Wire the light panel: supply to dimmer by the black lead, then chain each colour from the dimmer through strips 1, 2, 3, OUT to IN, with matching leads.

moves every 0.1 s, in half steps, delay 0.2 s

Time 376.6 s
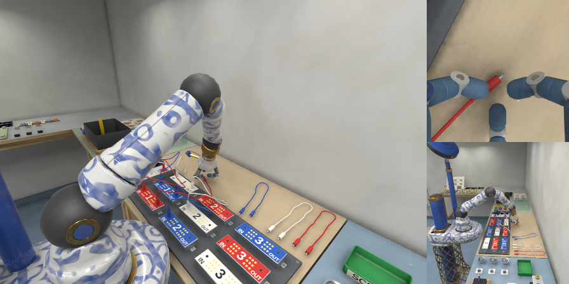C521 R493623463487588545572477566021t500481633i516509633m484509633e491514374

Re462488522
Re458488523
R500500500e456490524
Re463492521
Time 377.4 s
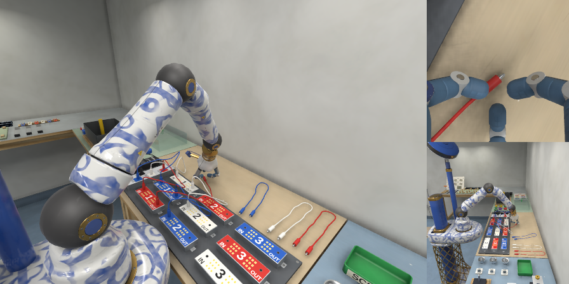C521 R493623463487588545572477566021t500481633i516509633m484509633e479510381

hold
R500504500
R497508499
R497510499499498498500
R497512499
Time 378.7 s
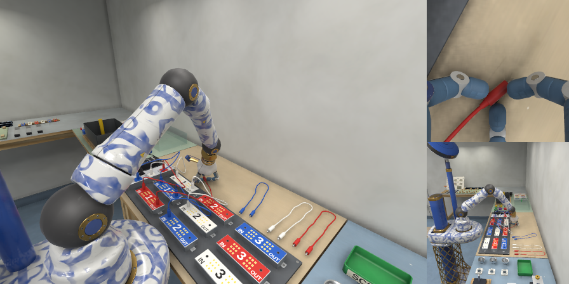C521 R493628462487589545571476567021t500481632i516509633m484509632e481513383

R500498500
hold
Rm499500501
hold
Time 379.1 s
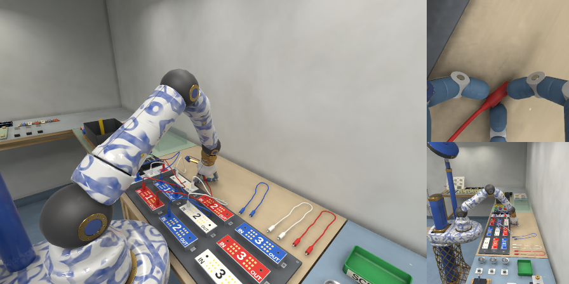C521 R493628462487589545571477567021t500481632i516510633m484509633e481513383

R500500500
hold
R500502500
R500510500
R500512500
R500512500
Rm498500501
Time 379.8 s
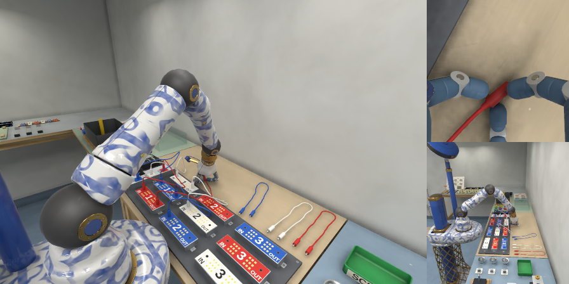C521 R493629462488588545571476566021t500482632i516510633m485510632e481514383

hold
Rt500499502m497500502
Rt500503501i496497500m502498501
R500514500m502497501
Rt500504501m503497501
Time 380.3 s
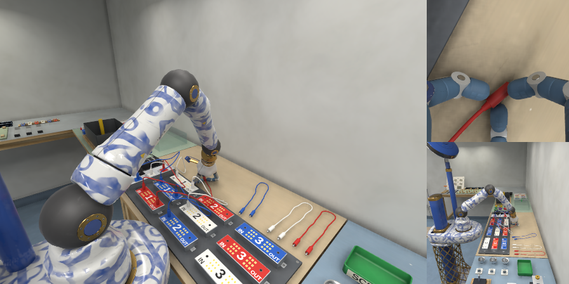C521 R493629462488589545571476566020t500483632i516510633m485510632e481514383

R498514501t500503501m498500501
R498516501t500503501
Rt500499500
hold
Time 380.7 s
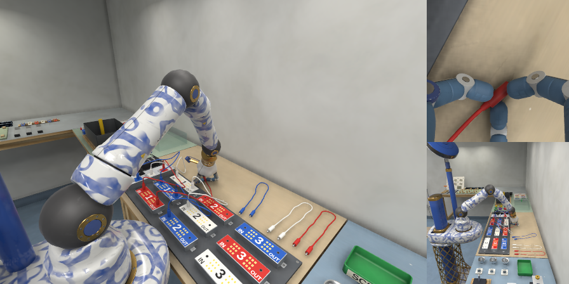C521 R493629462488588545571476566015t500487632i516509632m487508632e481514383

hold
Ri500500501m499500501
R499518498t500502499i496498498m502498499
Rt500505498i493496496m505496497
Rt500506497i491495495m507495495
R498514501m506494496
Ri495497499
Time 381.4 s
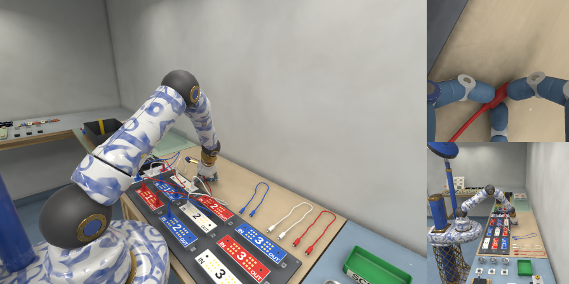C521 R493629462488588545571476566011t500489631i512507628m488510631e481514383

R499516503m506493496
Ri499500503
Rt500505498i499499502m506493496
hold
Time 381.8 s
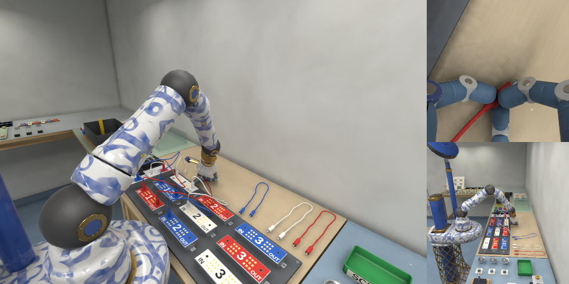C521 R493629462488589545571476566007t500489631i508505626m489510631e481514383

hold
R499504503
R499494503t500504498i501501503
R499482503m505494496
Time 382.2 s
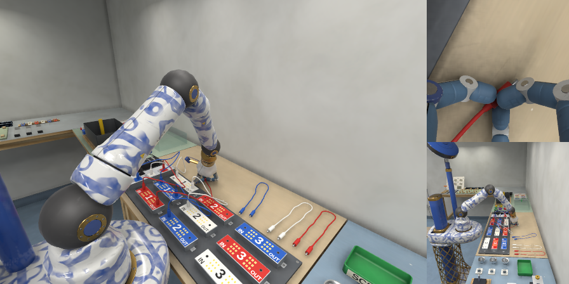C521 R493629462488589545571476566006t500489631i507504626m489510631e481514383

R500472500t500503498i502502504m504495497
R500470500t500502498i503502502m502496497
R500472500
R500480500i501500500m502496497
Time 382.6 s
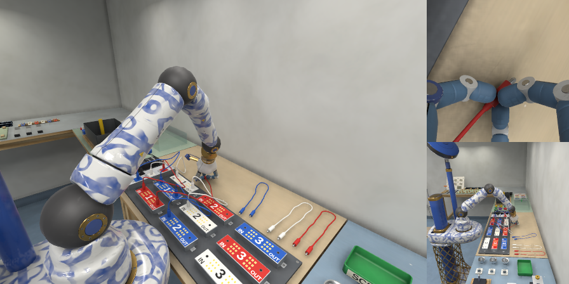C521 R493625462488589545571476566008t500489632i509505628m489509632e479511382

Rm502497498
hold
hold
R505480491491494489500
R510456482480488476500
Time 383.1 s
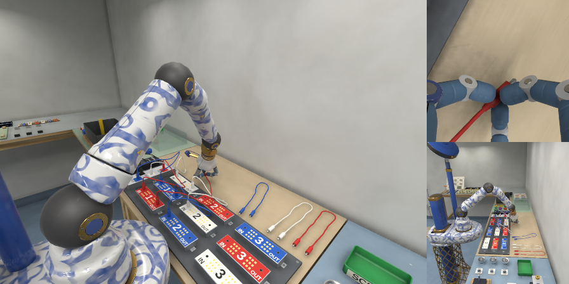C521 R493622462487589545571477566009t500489632i510505629m488509632e478509381

R512430473469480461500t500502499i499499499m503498499
R520420458458474451500i498499498m504498498
R531428433448470447500i497498498
R539442410440470446500t500503498m504497497
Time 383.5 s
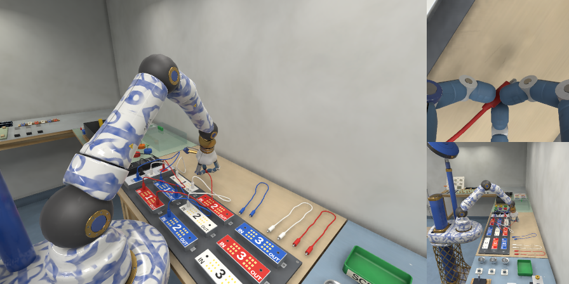C521 R495612458501595530559475577009t500489632i509505628m488509632e460502383

R539458397437470447500t500504498m504496497
R527470394433470449500
R496488390428470453500m505496497
R468508394429474460500
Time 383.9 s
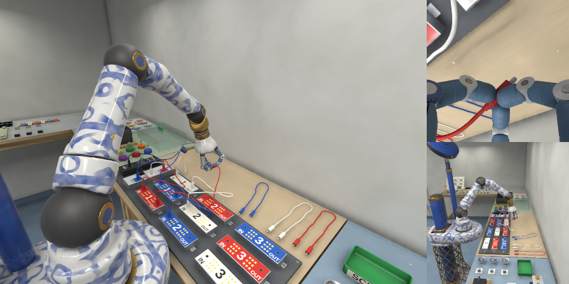C521 R504601438534594495533493594007t500489632i507504626m489510632e444500383

R453538420447482469500t500504498i499499500m505495497
R456560452467490480500e436552538
R471562476482496490500i500500501m503495498e459548536
R487548491492500497500t500503498m502496498
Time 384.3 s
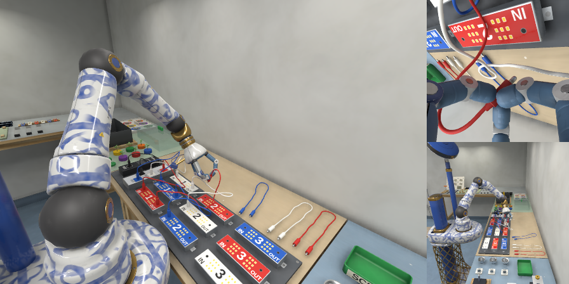C521 R497606419560573466520527594006t500489632i507503626m490510632e428506388

R499526498
Rt500503499
R500502500
hold
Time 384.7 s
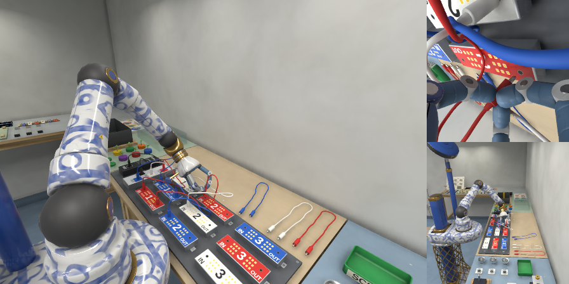C521 R496613417561571464520530593006t500489632i507503627m490510633e426511392

R500500500502502499500t500501499i502502503m500496499
R499502498506506495500
R499506498510510493500
R501508497508508494500t500502498i503502502
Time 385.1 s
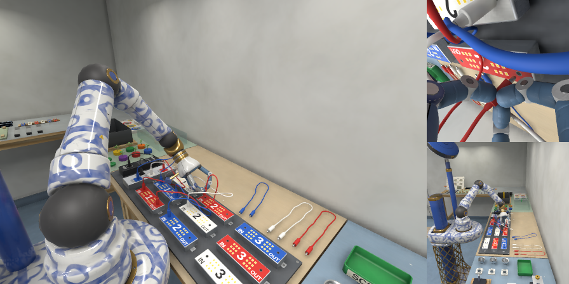C521 R496613418561571464521529593007t500489633i508504628m489510633e426511392

R504508500
R504506500
R507506501
R507506501t500503498m502496497
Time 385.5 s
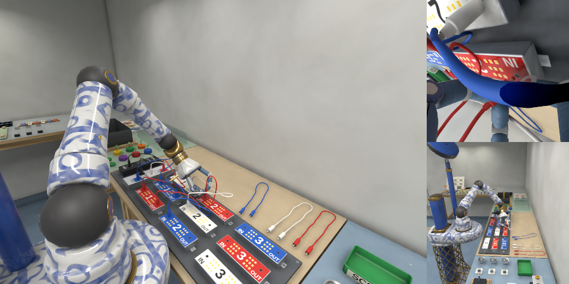C521 R496615417562570464526524593009t500489633i510506631m489509633e425513393

R506506499501500502500
R502506499502500505500
R500506500506500508500i499499500m503496498
R498506501510500513500t500504498i498499500m504496498
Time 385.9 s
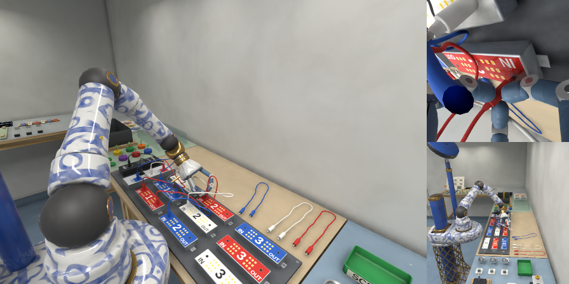C521 R497616417561571465526524593010t500489633i511506630m488509632e426513393

R498504501514500516500i498498499m505495497
R498502501t500505497i498499499m506495496
Ri497499499
R499502503501500502500t500506497i497499499m507495496
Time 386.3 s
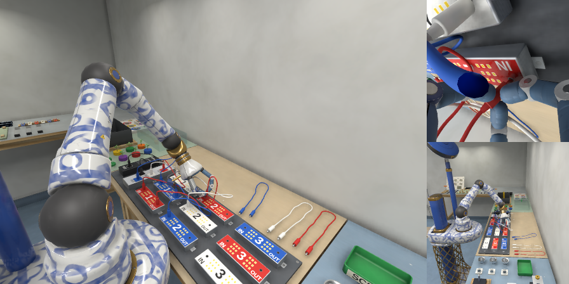C521 R497617418554578470524520595009t500489633i510505630m488508633e430509391

hold
hold
Rt500506496m507494495
Rt500507495i498498498m508494494
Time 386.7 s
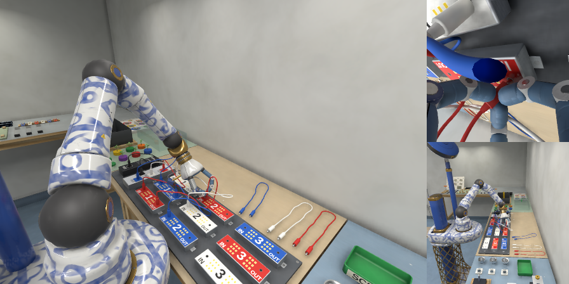C521 R497617418554579470524519595007t500489633i508505629m488508633e430509391

R495502504501500502500t500508495i496497498m510493493
R492502506504500505500
R491502509505500506500
R491502509507500506500m510492493
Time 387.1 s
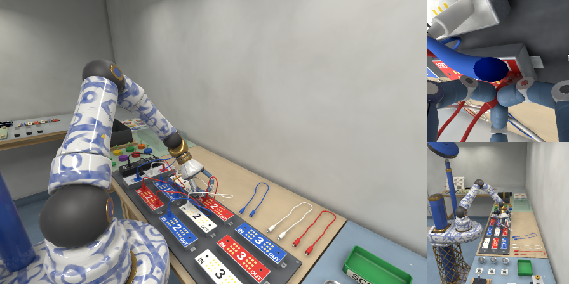C521 R496617418553580471524519595005t500489633i506503628m488509633e431508390

R494504507504500505500
R496506502
R500508500
hold
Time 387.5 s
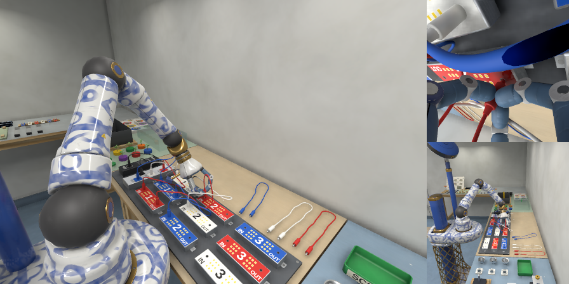C521 R495617419550582473523517596006t500489633i505503628m489509633e432507389

R502506499
hold
hold
hold
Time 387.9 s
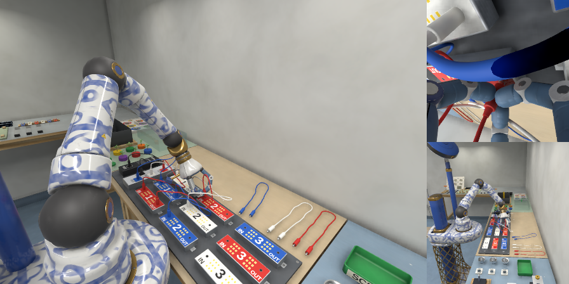C521 R495618419550582473523517596006t500489633i506503628m489509633e432507390

R500500500t500509494i498499499
R500498500500502504500t500505496i501501501m506494495
R503488501503508527500t500497498i507504503m500497498
R504478500511514548500t500492499i511506504m495500499
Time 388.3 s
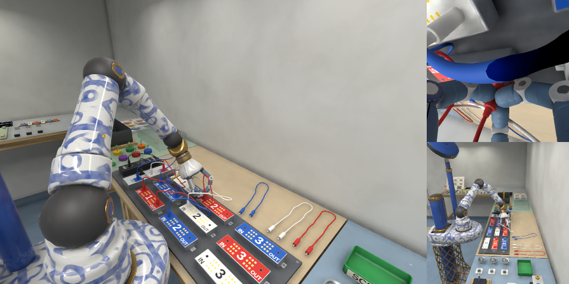C521 R495618419549583473523517596006t500489633i506503628m489510633e432507389

R510472498525510555500t500492500m494500499
R509474496536504550500t500493500i506504502m494501500
R509480496538500544500t500498500m497501501
R509488496533500535500t500505500i497499500m502499500
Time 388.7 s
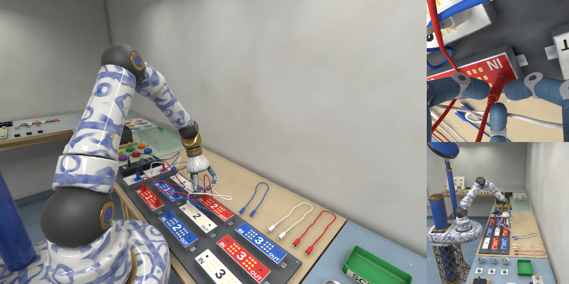C521 R495614419517597484524511596022t500480633i516509632m484509632e452497379

R507494497521500521500i496498500m504498500
R502498499509500509500t500506500m505498500
R500500500t500505500i496497500m504498500
Rt500504500i496497500m504498500
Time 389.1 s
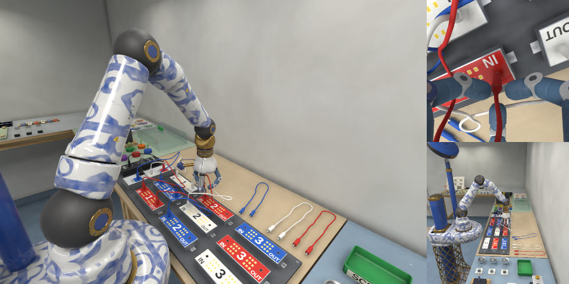C521 R496612419500600500523500597015t500485633i513508632m486508633e461493371

Rt500504500i496497500m504497500
Rt500504500i496498500m504497500
Rt500505500i496498500m504497500
Rt500505500i495498500m505498500
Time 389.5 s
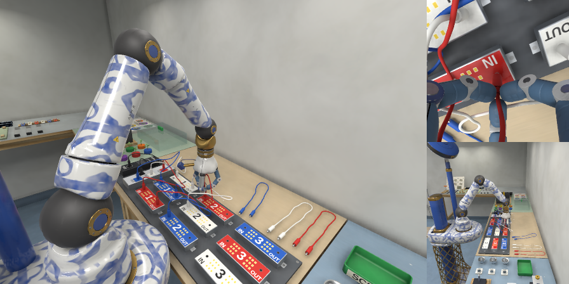C521 R496612419500600500523500597004t500490633i509505633m491505633e461493371

Rt500499500i500499500m505498500
Rt500503498i497497498m503498498
Rt500506496i493496495m506497495
hold
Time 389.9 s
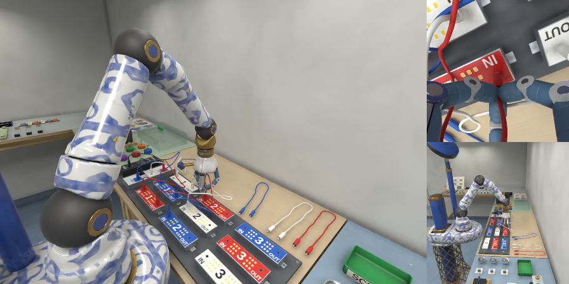C521 R496612419500600500523500597002t500491634i509505634m493504634e461493371

hold
R500502500t500505497
R500506500
R498512501
R498520501
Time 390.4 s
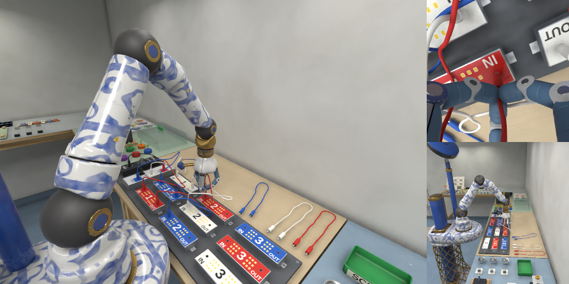C521 R496612419500600500523500597001t500493633i508505633m493504633e461493371

R498526501t500506496i493495495m507496495
R500530500
R501530497t500507496i491494495m509494494
R500528500
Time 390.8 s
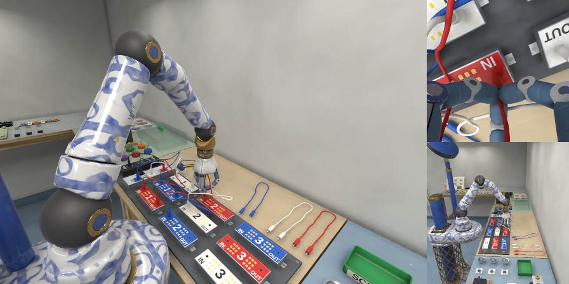C521 R496614419500600500523500597002t500492633i508506632m492506633e462495373

R498528501t500508496i490493494m510493494
Rt500509496i489493493m511493493
hold
Rt500510495i488493492m513492492
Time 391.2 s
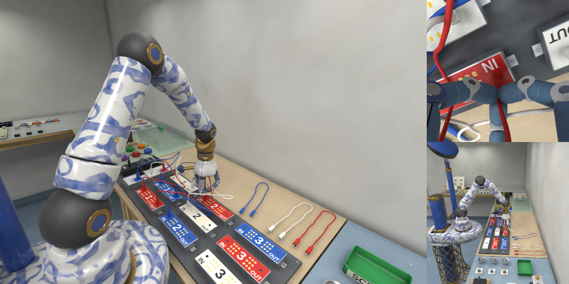C521 R496615418500600500523499597003t500492631i508505632m492505632e462495373

Rt500511495i487492492
hold
R499524503t500506497i492495495m508495495
R499520503t500496500i502501499m499500499
R499518503t500489502i508505501m492504501
R499514503t500488502i510506502m490506502
R498508501t500487504i511507504m489507504
R499504498t500488505i505503501m494504502
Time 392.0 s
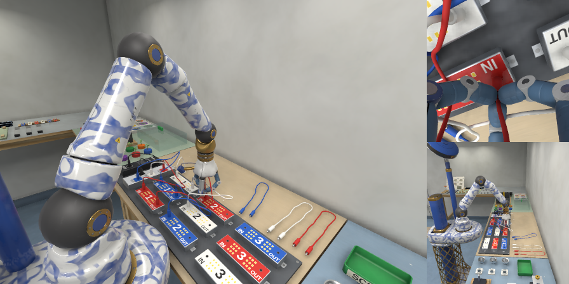C521 R496616419500600500523500597008t500488629i511506630m490505629e462495373

R499498498t500492504i501500500m499501500
R500490500t500502501i498499500m502499500
R495478504t500506498i496498498m504498498
R493466508t500509496i494496496m506496496
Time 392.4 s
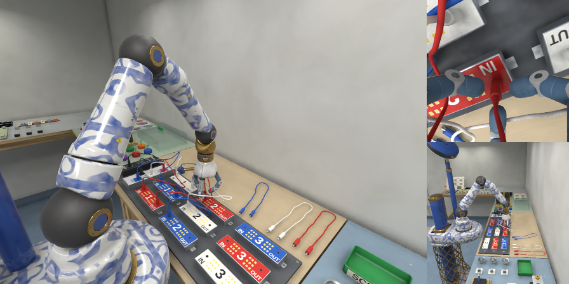C521 R496616419500600500523500597028t500476633i518510633m482510633e462495373

R486456513t500508496i492495495m508495495
R481450517
R483456516t500496502i504502503m496502503
R491476509t500495503
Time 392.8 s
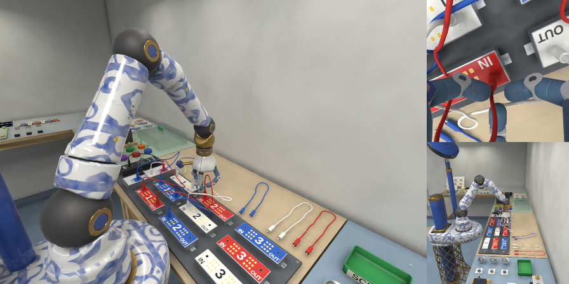C521 R494609421500600500523500597011t500486629i511506629m489506629e459492370

hold
hold
R498482501m499501501
R498460505
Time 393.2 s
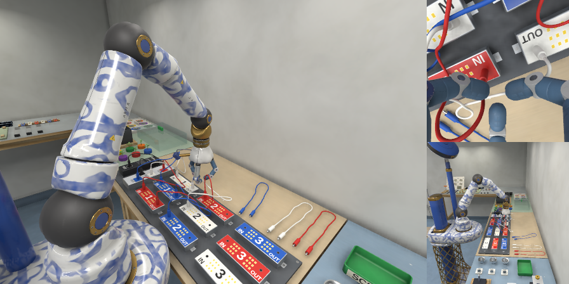C521 R492605422500600500523500597020t500482632i516509632m484509632e458491369

R504444514
R514440522
R530446533
R541456537
